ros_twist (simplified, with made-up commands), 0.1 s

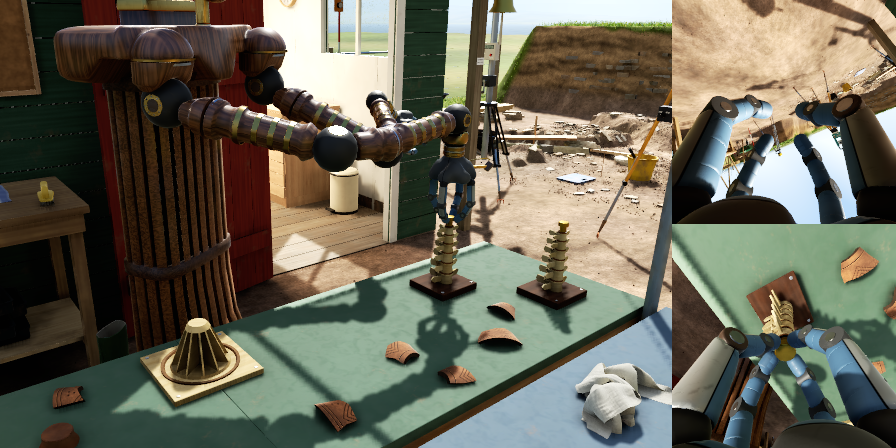R 728 186 233, 0 0 -100, -18 -98 0, 21, tips 0 -20 178, 22 -2 178, -2 21 178, -18 -5 176. L 430 851 305, 38 66 -64, -92 34 -20, 48, tips 0 34 179, 34 0 179, 0 -34 179, -34 0 179. Base. Camera 1078 -1436 769, -38 87 -33, 92 40 0

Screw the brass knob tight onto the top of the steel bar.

right_twist: {linear: {x: -0.010, y: 0.021, z: 0.020}, angular: {x: 0.00, y: 0.00, z: 0.00}}
right_gripper: {position: 0.006}
right_thumb: {thumb_x: 0.000, thumb_y: 0.000, thumb_z: 0.000}
right_index: {index_x: 0.000, index_y: 0.000, index_z: 0.000}
right_middle: {middle_x: 0.000, middle_y: 0.000, middle_z: 0.000}
right_ring: {ring_x: 0.000, ring_y: 0.000, ring_z: 0.000}
left_twist: {linear: {x: 0.000, y: 0.000, z: 0.000}, angular: {x: 0.00, y: 0.00, z: 0.00}}
left_gripper: {position: 0.049}
left_thumb: {thumb_x: 0.000, thumb_y: 0.000, thumb_z: 0.000}
left_index: {index_x: 0.000, index_y: 0.000, index_z: 0.000}
left_middle: {middle_x: 0.000, middle_y: 0.000, middle_z: 0.000}
left_ring: {ring_x: 0.000, ring_y: 0.000, ring_z: 0.000}
cmd_vel: {linear: {x: 0.000, y: 0.000}, angular: {z: 0.00}}
